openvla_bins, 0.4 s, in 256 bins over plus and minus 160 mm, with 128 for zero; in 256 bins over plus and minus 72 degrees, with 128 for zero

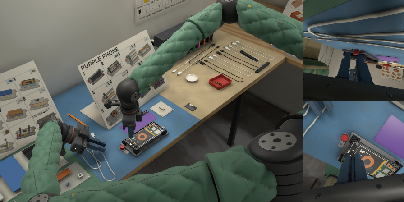R -80 128 1289, 0 77 63, 3 -63 77, 9. L -194 180 1288, 85 37 38, -7 -64 77, 14. Base. Camera 994, 0 -77 -64

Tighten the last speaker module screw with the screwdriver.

127 129 127 128 191 180 1 128 128 128 128 128 128 33 128 128 128
